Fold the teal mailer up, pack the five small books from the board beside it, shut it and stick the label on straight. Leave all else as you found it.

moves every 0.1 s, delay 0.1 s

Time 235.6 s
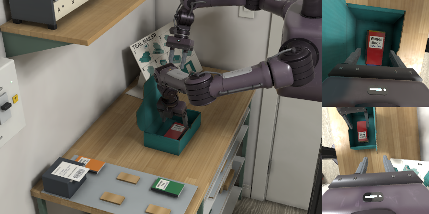C532 R513744723482590460410501543045e600676754 L511780671514594531591500460086e531691584

L499492466500484499500
L499500465500483499500
L498501465500482500500
L499502464500482500500
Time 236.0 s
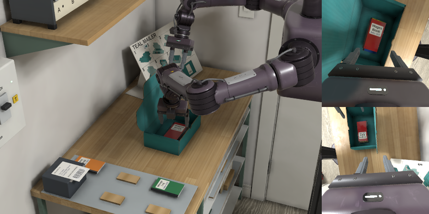C532 R513744723482590460410500543045e600676754 L510774657507594534598500481092e532690567

L499501464500482500500
L499501465500482500500
L499501465500482500500e513497471
L499502465500482500500e514496472
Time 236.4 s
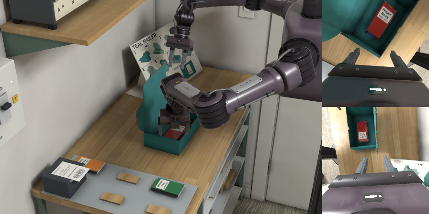C532 R513744723482590460410500543045e600676754 L509775642497594534600500509092e537691551

L499501465500482500500e515497474
L499501465500482500500e516497475
L499501465500482500500e516496477
L499501466500482500500e516495478
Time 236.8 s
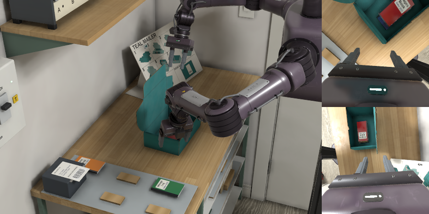C532 R513744723482590461410500543045e600676754 L508776627488594532593500536092e545689538

L499501466500482500500
L499501465500482500500
L499501465500482500500
L499501466500482500500
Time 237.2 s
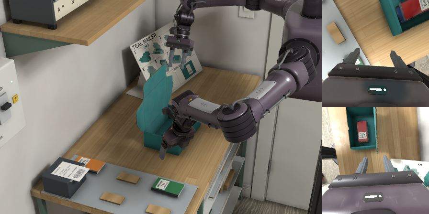C532 R513744723482590461410500543045e600676754 L508777611479594527580500561092e553687528

L499501466500482500500
L499501466500482500500
L499501465500482500500
L499501465500482500500
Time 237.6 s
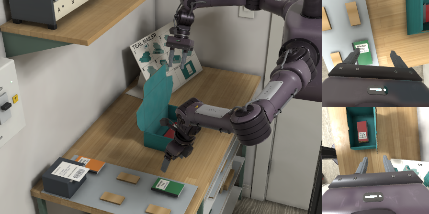C532 R513744723482590461410500543045e600676754 L507777598474594522563499578092e560683521

L499501469500484500500
L500500481500490500500
hold
hold
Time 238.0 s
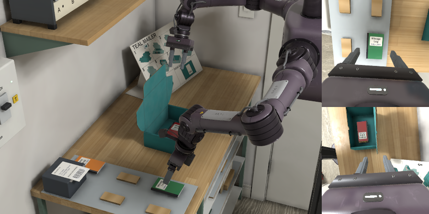C532 R513744722482590461410500543045e600676754 L506778584469594514540499591092e566680517

hold
L501499500
hold
L501499501
hold
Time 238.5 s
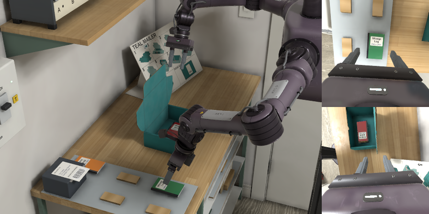C532 R513744723482590461410500543045e600676754 L506778584469594514540499592092e566680517

hold
hold
L495519504
L488536508
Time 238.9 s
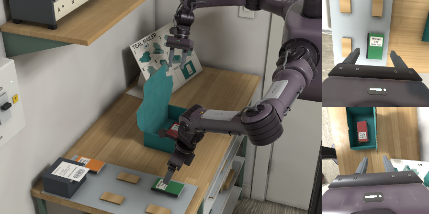C532 R513744723482590461410500543045e600676754 L505779584469594514540499592092e566681517

L489535508499499501500
L493525505e486511512
L498515502500500500500
L501507500500500500466
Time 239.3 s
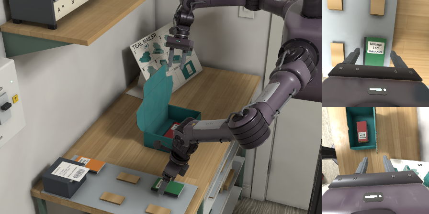C532 R513744723482590461410501543045e600676754 L501793587469594513540500592092e559687523

L503503500
L502501500
hold
hold
